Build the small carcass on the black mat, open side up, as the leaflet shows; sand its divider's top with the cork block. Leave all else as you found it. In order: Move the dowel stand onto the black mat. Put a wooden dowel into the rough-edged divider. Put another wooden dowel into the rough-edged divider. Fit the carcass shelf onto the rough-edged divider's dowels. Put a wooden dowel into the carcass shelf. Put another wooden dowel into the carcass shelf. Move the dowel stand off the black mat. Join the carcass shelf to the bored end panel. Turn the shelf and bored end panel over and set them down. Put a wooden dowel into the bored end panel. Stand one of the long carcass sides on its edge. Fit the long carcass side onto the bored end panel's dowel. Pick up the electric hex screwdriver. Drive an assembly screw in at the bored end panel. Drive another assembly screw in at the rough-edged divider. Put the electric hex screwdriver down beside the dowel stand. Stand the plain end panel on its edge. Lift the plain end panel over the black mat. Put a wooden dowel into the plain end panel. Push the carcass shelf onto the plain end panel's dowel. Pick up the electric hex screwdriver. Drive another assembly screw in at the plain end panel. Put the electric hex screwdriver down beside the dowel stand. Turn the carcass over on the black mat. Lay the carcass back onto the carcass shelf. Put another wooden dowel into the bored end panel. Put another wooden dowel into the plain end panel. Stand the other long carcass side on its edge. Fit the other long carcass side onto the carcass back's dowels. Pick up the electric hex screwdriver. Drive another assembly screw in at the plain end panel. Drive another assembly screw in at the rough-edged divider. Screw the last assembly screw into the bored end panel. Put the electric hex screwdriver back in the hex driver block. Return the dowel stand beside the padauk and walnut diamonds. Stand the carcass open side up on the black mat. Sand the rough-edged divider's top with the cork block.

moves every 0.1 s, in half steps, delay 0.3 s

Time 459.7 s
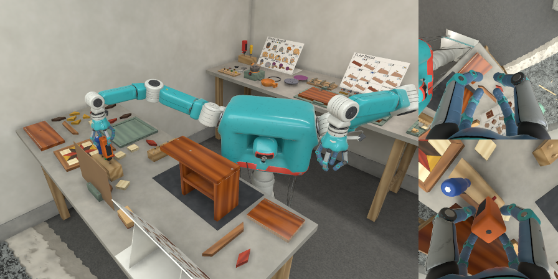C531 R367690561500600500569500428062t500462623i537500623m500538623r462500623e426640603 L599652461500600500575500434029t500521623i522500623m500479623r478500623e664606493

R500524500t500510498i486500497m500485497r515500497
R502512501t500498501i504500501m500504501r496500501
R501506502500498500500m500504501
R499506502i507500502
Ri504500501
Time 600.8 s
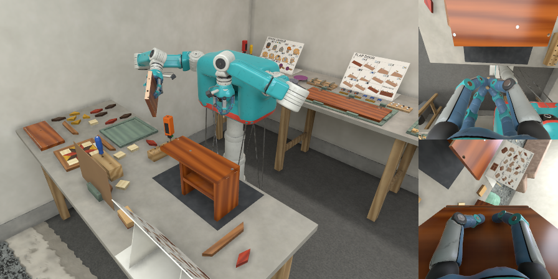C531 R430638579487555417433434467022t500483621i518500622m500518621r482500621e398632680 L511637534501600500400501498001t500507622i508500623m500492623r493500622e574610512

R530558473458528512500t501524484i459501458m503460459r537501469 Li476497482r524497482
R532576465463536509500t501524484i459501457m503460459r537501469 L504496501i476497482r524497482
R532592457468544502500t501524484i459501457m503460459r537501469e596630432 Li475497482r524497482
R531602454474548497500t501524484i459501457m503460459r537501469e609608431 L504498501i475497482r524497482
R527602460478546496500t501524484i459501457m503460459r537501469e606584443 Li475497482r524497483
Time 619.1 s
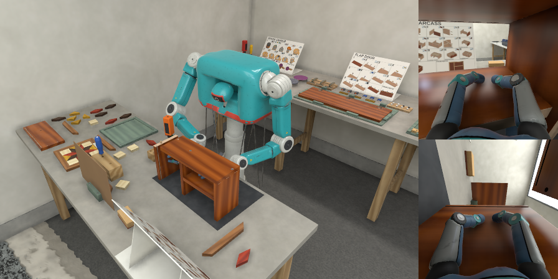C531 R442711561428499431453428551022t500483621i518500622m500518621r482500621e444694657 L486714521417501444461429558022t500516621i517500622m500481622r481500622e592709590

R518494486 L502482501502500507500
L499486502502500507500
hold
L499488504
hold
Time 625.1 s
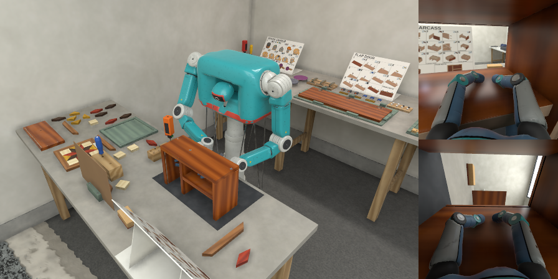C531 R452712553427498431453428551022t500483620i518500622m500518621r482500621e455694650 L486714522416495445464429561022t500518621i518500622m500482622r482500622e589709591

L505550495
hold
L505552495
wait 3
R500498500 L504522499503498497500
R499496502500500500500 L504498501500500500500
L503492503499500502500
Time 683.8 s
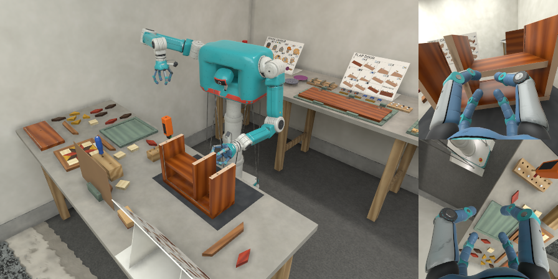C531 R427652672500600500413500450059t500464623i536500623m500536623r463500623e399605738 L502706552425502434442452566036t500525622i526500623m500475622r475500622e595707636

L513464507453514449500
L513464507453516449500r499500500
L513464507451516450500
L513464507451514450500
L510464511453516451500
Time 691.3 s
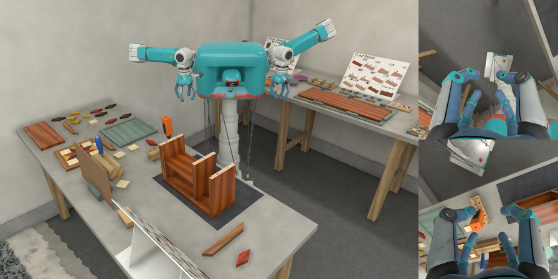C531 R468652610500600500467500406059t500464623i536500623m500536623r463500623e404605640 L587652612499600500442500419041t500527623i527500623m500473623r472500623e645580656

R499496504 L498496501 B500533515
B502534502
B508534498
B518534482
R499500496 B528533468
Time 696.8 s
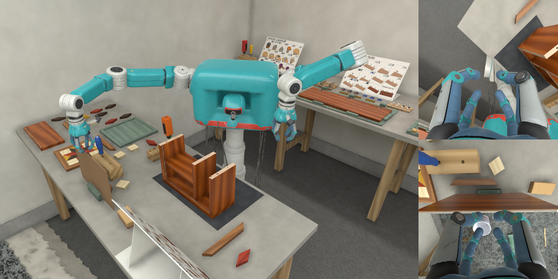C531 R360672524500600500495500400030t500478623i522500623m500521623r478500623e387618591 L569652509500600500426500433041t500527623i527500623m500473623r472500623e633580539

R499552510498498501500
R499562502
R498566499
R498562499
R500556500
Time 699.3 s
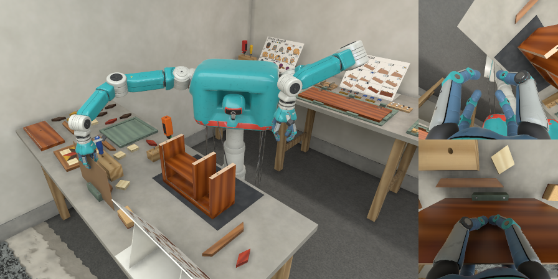C531 R359697526498600497498497400004t500491623i509500624m500508624r492500624e385628594 L569652509500600500426500433041t500527623i527500623m500473623r472500623e633580539

hold
hold
Rt500529473
hold
hold
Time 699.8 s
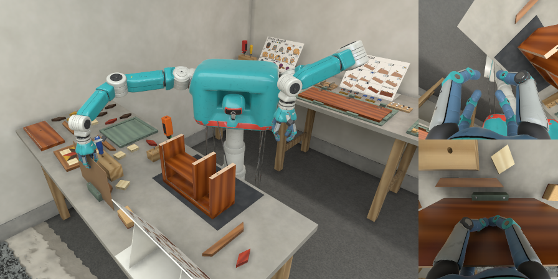C531 R359697525497600496498496400000t500493621i508500623m500507623r493500623e385628594 L569652509500600500426500433041t500527623i527500623m500473623r472500623e633580539

hold
hold
R501494502
R501494504e502492499
hold
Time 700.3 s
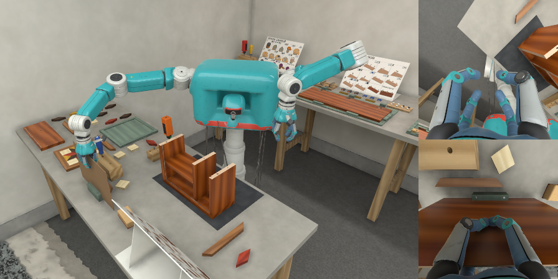C531 R359697525497600496498496400000t500493621i508500623m500507623r493500623e385628594 L569652509500600500426500433041t500527623i527500623m500473623r472500623e633580539

hold
hold
R501484502
R501472502
R501458502
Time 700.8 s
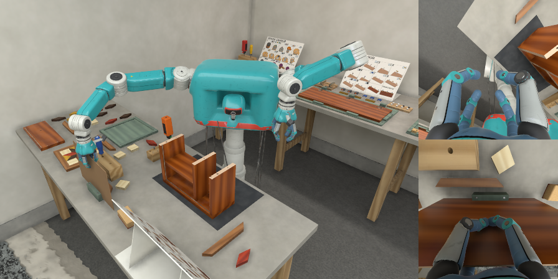C531 R359697526497600496498496400000t500493621i508500623m500507623r493500623e385627594 L569652509500600500426500433041t500527623i527500623m500473623r472500623e633580539

R502444501
R500426500
R499418502
R501426502
R502444501t500529474i460500452r540500450
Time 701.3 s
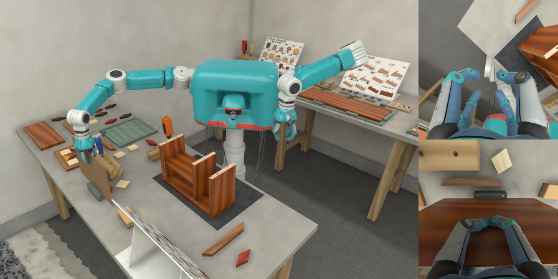C531 R359687526497600497498496400000t500493621i508500622m500507623r494500623e385622595 L569652509500600500426500433041t500527623i527500623m500473623r472500623e633580539

R500468500
hold
hold
R501496502
R506494502 L498500501499502502500m500502500r501500500
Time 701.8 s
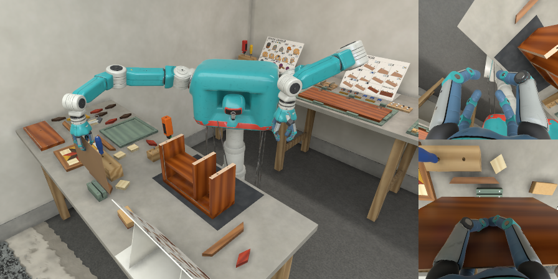C531 R359673526497600497498497400000t500493621i508500622m500507623r494500623e385618596 L569652509500600500426500433041t500527623i527500623m500473623r472500623e633580539

R529484499 L478508490499514510500t500499500m500501500
R556474498 L456520478498530522500
R586464494e500476515 L434532468498544532500
R605456492t500528475e502476509 L419538460498552541500
R612454492501498498500e504478499 L412542456497556545500
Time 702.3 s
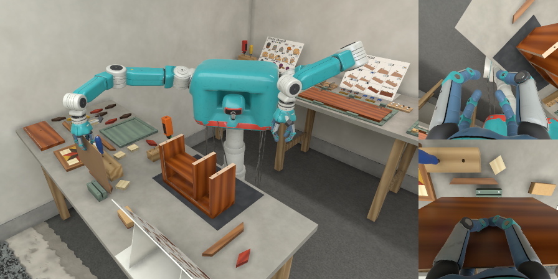C531 R363671525497600497498497400000t500493621i508500622m500507623r494500623e385616597 L565654508494600500421495439039t500527623i527500623m500474623r473500623e633583536

R609456493 L410542456497556545500
R612456492 L408542455497558545500
R612456492 L410544456495558544500
R610454491 L411544454495556544500
R609454493 L412542456497554543500
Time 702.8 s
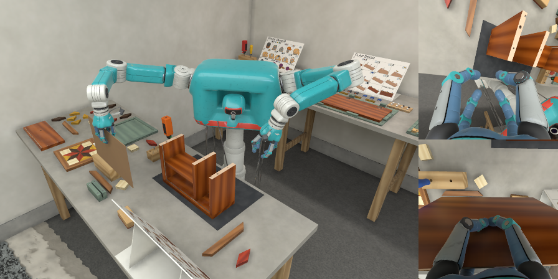C531 R392660523498600497499497400000t500493621i508500622m500507623r494500623e386611596 L541665497459590511410461483039t500526623i527500623m500474623r473500623e625602522

R609454493499500498500e522482456 L425536464497548536500
R612454492e528478449 L443526473497536528500
R613454494501498498500e534480443 L468512488498520516500
R611454494e541480438 L490502497498506506500
R611454494e547478438
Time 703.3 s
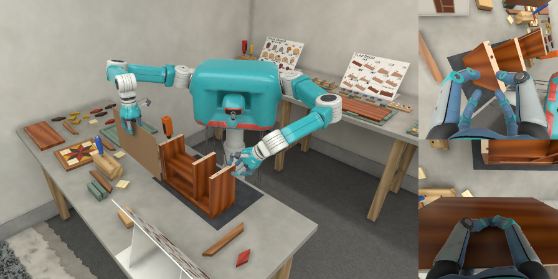C531 R423649520499600496499496400000t500493621i508500622m500507623r494500623e392606585 L518676486439571535433430525039t500526623i527500623m500474623r473500623e604628513

R613454494e553474439
R611454494e559472441
R605460492e562476444 L501496502
R576492495t500528476i460501451r540501449e543492462
R540522498
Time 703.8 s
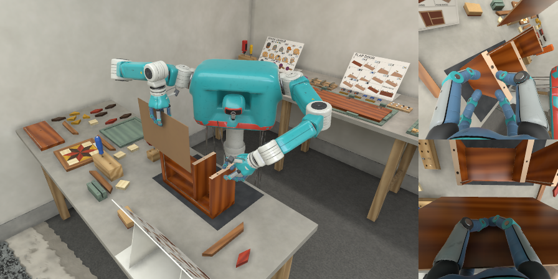C531 R454637518499600497499497400000t500493621i508500622m500507623r494500623e406600568 L515678484438568538438427529039t500526623i527500623m500474623r473500623e602630512

R514520502
hold
hold
hold
hold
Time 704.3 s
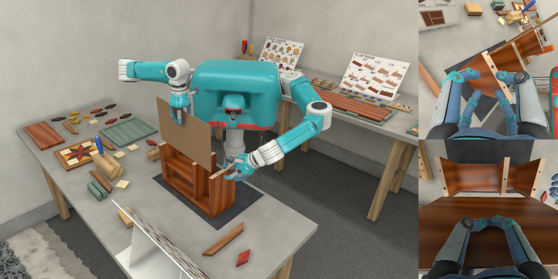C531 R468638517499600497499497400000t500493621i508500622m500507623r494500623e412600562 L515678484438568538438427528039t500526623i527500623m500474623r473500623e602630512

hold
R499498502
R499498502 L501496504
L499496504
hold
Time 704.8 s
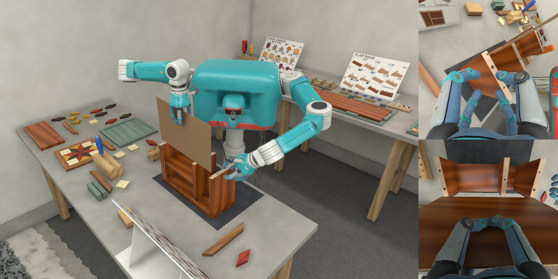C531 R468638517500600497499497400000t500493621i508500622m500507623r494500623e412600562 L515678484438568538438427528039t500526623i527500623m500474623r473500623e602630512

hold
hold
R502504501497500497500
R501512498495498497500t500527477i460501450r540501448
R501514496492498498500
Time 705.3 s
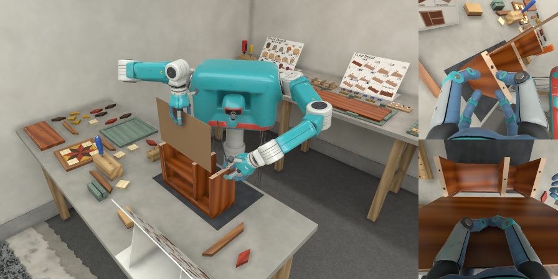C531 R468638517499600497499497400000t500493621i508500622m500507623r494500623e412600562 L515677485438568538438427528039t500526623i527500623m500474623r473500623e602630512

R501512496492498498500
R500510500
R499506504
R497502505
R496498507
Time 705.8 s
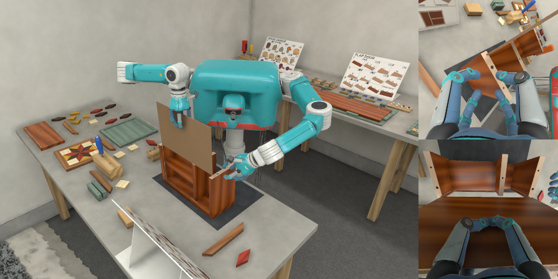C531 R468642515502600492501492400000t500493621i508500622m500507623r494500623e410602562 L515677485438568538438427528039t500526623i527500623m500474623r473500623e602630512

R496498509499500498500
R497500510
R498502508499502498500
R498502506499502498500
R496500507498500499500
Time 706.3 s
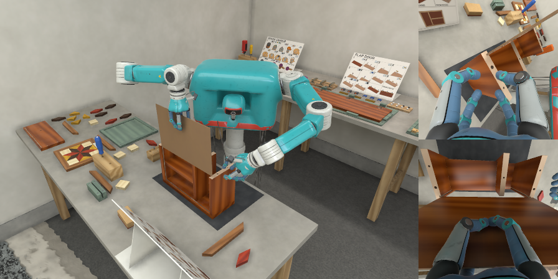C531 R467643516503600491501491400000t500493621i508500622m500507623r494500623e408603564 L515677485438568538438427528039t500526623i527500623m500474623r473500623e602630512

R496498507498500499500
R498496506
R499494504502500501500
R499492502
R502492501501500502500
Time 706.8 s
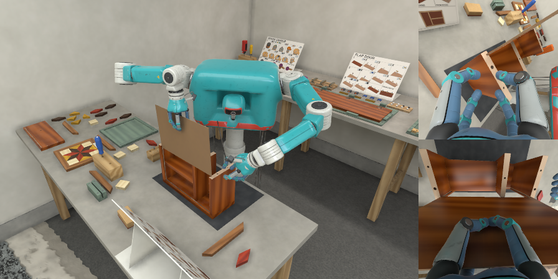C531 R466644518504599489500489401000t500493621i508500622m500507623r494500623e406604565 L515677485438568538438427528039t500526623i527500623m500474623r473500623e602630512

R501494502501500502500
hold
Rt500527478i460501450r540501448
Ri460501449r540501447
Ri460501449r540501447
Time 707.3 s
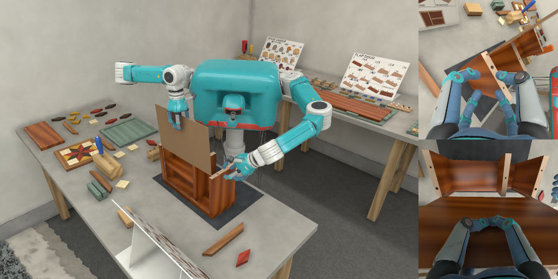C531 R466644518503600491500491400000t500493621i508500622m500507623r494500623e407603565 L515677485438568538438427528039t500526623i527500623m500474623r473500623e602630512

R501496502i460501450m501459452r540501448
R501494502501498502500i460501450m501459452r540501448
R503494503i460501449r540501447
R503496503501500502500i460501449r540501447
R501498502501500502500i460501449r540501447
R502498501501500502500i460501449r540501447
R502498499i460501449r540501447
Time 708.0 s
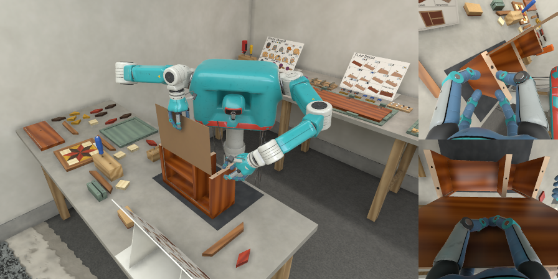C531 R466644518502600492501492400000t500493621i508500622m500507623r494500623e408603564 L515677485438568538438427528039t500526623i527500623m500474623r473500623e602630512

R502500499501500502500i460501449r540501447
R504502501i460501449r540501447
Ri460501449r540501447
Ri460501449r540501447
R499496502i460501449r540501447
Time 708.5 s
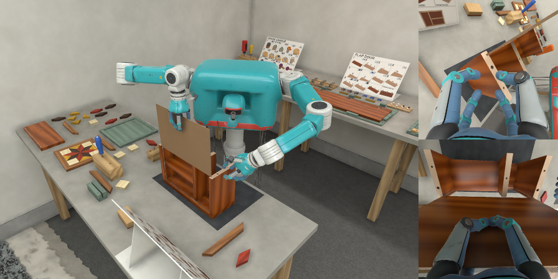C531 R467645517500600493501493400000t500493622i508500622m500507623r494500623e409603563 L515677485438568538438427528039t500526623i527500623m500474623r473500623e602630512

Ri460501449r540501447
Ri460501449r540501447
R501502502502500501500i460501449m501459452r540501447
R502510501t501526479i460501449m501459452r540501447
R502520501501500502500i460501449m501459452r540501447
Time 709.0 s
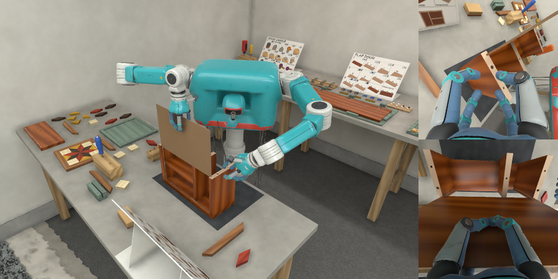C531 R467645517500600493501493400000t500493622i508500622m500507623r494500623e409603562 L515677485438568538438427528039t500526623i527500623m500474623r473500623e602630512

R502528501501500502500i460501449m501459452r540501447
R501538502i460501449m501459452r540501447
R499548502i460501449m501459452r540501447
R499560502i460501449m501459452r540501447
R499568504i460501449m501459452r540501447e495528497
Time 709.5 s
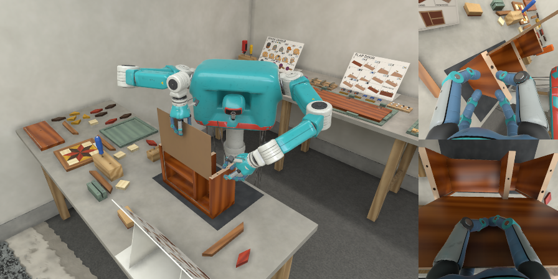C531 R467652516499600495501495400000t500493622i508500622m500507623r494500623e409607561 L515677485438568538438427528039t500526623i527500623m500474623r473500623e602630512

R499576504i460501449m501459452r540501447
R501578502i460501449m501459452r540501447
R499582502t501526479i460501449m501459452r540501447
R499580502t501526479i460501449m501459452r540501447
R499578502t501526479i460501449m501459452r540501447
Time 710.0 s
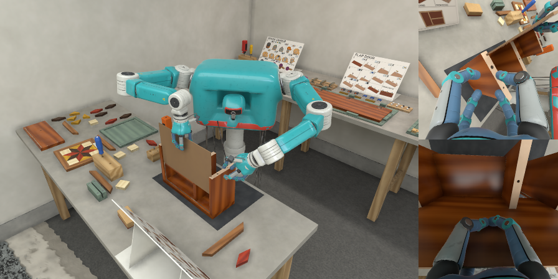C531 R467672516499600495501495400000t500493622i508500622m500507623r494500623e408616560 L515677485438568538438427529039t500526623i527500623m500474623r473500623e602630512

R499572502t501526479i460501449m501459452r540501447
R499550502t501526479i460501448m501459452r540501447
R499526502t501526479i460501448m501459452r540501447
R499514504t501526479i460501448m501459452r540501447
R499510502t501526479i460501448m501459452r540501447
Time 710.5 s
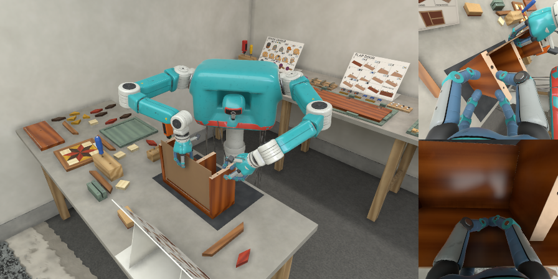C531 R467693516499600495501495400000t500493622i508500622m500507623r494500623e408627558 L515677485438568538438427528039t500526623i527500623m500474623r473500623e602630512

R499504502t501526479i460501448m501459452r540501447
Rt501526479i460501448m501459452r540501447
Rt501526479i460501448m501459452r540501447
Ri460501448m501459452r540501447
Ri460501448m501459452r540501447
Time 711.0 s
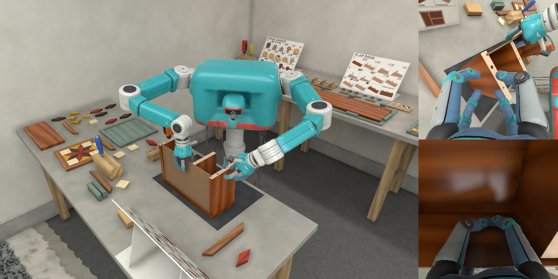C531 R467695516499600495501495400000t500493622i508500622m500507623r494500623e408629558 L515677485438568538438427529039t500526623i527500623m500474623r473500623e602630512

Rt501526480i460501448m501459452r540501447
Rt501526480i460501448m501459452r540501447
Rt501526480i460501448m501459452r540501447
Rt501520485i464501463m501465466r536501462
Rt500507496i485501490m501485491r515501490
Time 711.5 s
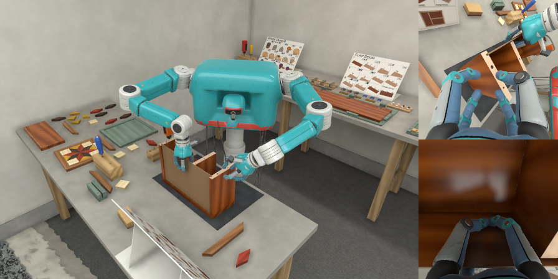C531 R467695516499600495501495400000t500493622i508500622m500507623r494500623e408629558 L515677485438568538438427528039t500526623i527500623m500474623r473500623e602630512

Rt500499500i501500500m500501500r499500500
Rt500498500i502500500m500502500r498500500
R499498504t500497500i503500500m500503500r497500500
Rt500496499i504500499m500503499r497500499
Rt500493500i507500500m500508499r492500499
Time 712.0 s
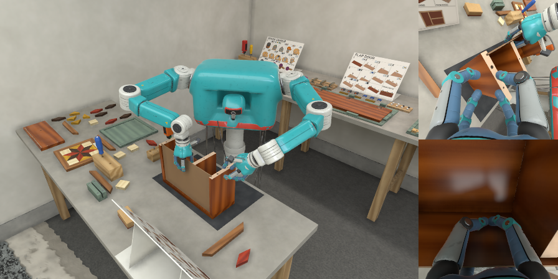C531 R467695516499600495501495400005t500491622i510500623m500509623r491500623e408629558 L515677485438568538438427529039t500526623i527500623m500474623r473500623e602630512

Rt500492501m500509500r492500500
Rt500496501i504500501m500506500r494500500
Rt500500501m500502501r498500501
hold
Rt500501500
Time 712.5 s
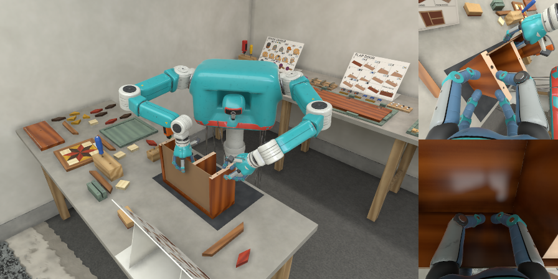C531 R467695516499600495501495400022t500482623i516500623m500517623r483500623e408629558 L515677485438568538438427528039t500526623i527500623m500474623r473500623e602630512

hold
hold
R501468502e498478501 L522476495498502499500
R501436504 L548456492495508497500
R500408508 L571448514480526489500
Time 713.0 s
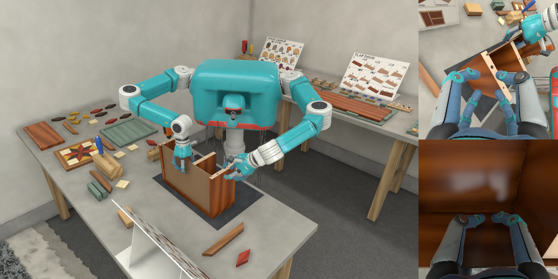C531 R467695516499600495501495400020t500484623i517500623m500517623r483500623e408629558 L515677485438568538438427528039t500526623i527500623m500474623r473500623e602630512

R494396515t500495500i504500500m500504500r496500500 L585454541466544481500
R478394527502500499500i505500500r495500500 L591454555459552477500
R465402540504500499500m500504500 L593456557459552475500
R452410550506500500500 L592458559459552475500e561428535
R445422554506500500500e461456562 L592458559459552475500e562434541
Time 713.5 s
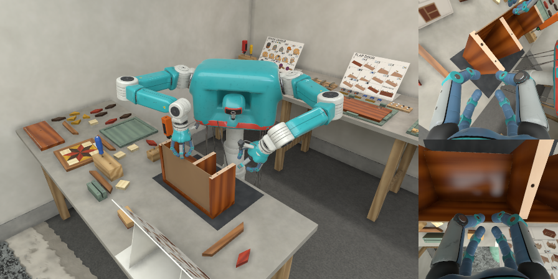C531 R465672519499600495501495400026t500480623i519500623m500519623r481500623e405616562 L535666490458583536443445561039t500526623i527500623m500474623r473500623e615616515

R450436549504500499500 L592458559461554475500e563446545
R463450540504500499500 L591458557461552475500
R482472522 L579466547466544479500
R494488507 L559474536475534485500
L532484521486518490500
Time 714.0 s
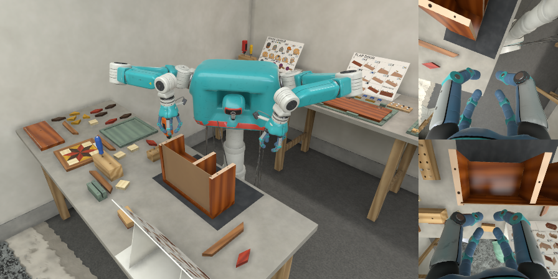C531 R452653532500600499501499400029t500479623i522500623m500521623r478500623e396606577 L561655505492599511475487596039t500526623i527500623m500474623r473500623e633600527

hold
L499498502
L499498502502500501500
hold
hold
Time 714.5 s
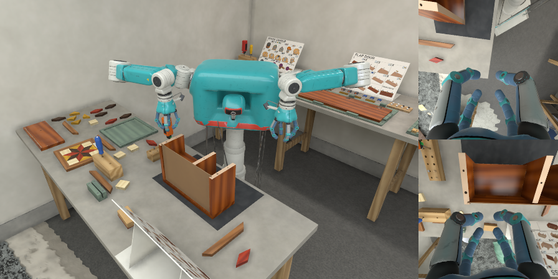C531 R451652533500600500501500400029t500479623i522500623m500521623r478500623e395606578 L569652509500600499490501600039t500526623i527500623m500474623r473500623e639597532

L500498500
R499494502 L500494500
R499484502e499500496 L499484502e503508490
R501468502e498492491 L501468502e504508485
R501456502e498482491 L501456502e502498486
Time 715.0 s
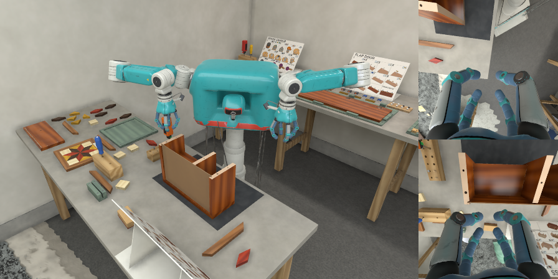C531 R451652533500600500501500400029t500479623i522500623m500521623r478500623e395605578 L569652509500600500491500600039t500526623i527500623m500474623r473500623e639597532

R499446502e500476492 L499446502e499490487
R499444502e502472492 L499444502e497484489
R499450502e502470494 L499450502e498480491
R499456502e501470496 L501454502e498480493
R499460502e501472496 L501460502e498482493
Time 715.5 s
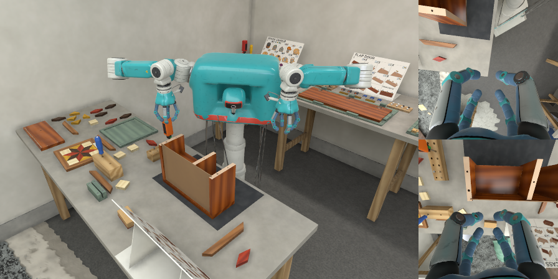C531 R451639533500600500501500400029t500479623i522500623m500521623r478500623e395600576 L569640509500600500491500600039t500526623i527500623m500474623r473500623e639596529

R501460502e502474494 L499462502e498482493
R501462502e502474494 L499462502e498482493
R501464502e502476494 L500464500e498484493
R499474502e499484496 L501474502e498492493
Re499496496 Le497506495
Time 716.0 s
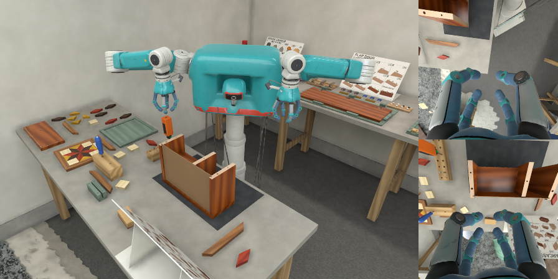C531 R451629533500600500501500400029t500479623i522500623m500521623r478500623e395592575 L569629509500600500491500600039t500526623i527500623m500474623r473500623e638590527

hold
hold
R502494501
hold
R498502506500496500500t500503500i497500500m500497500r503500500
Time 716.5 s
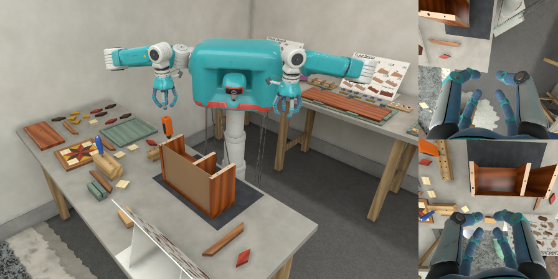C531 R451626533500600500501500400029t500479623i522500623m500521623r478500623e395591575 L569626509500600500490500600039t500526623i527500623m500474623r473500623e638590526

R488524522500486500500t500507497i489500495m500488495r512500495e485496525
R478548538500474500500t500503500i497500500m500497500r503500500e471502546
R467570554500462500500t500507497i488500495m500488495r512500495e466516559 L499496502
R463586565500454500500t500514493i481500489m500480488r519500488
R460592566501452498500t500498502i503500502m500504502r496500502
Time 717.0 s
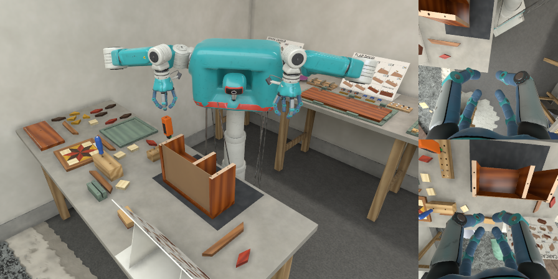C531 R449631537500600500512500401018t500484621i515500621m500515621r485500621e392591580 L569626509500600500490500600039t500526623i527500623m500474623r473500623e638590526

R460594566501450498500t500493504m500510505r490500505
R460594566500450500500
R462592569500450500500
R462590569500450500500
R460592566500452500500m500501500
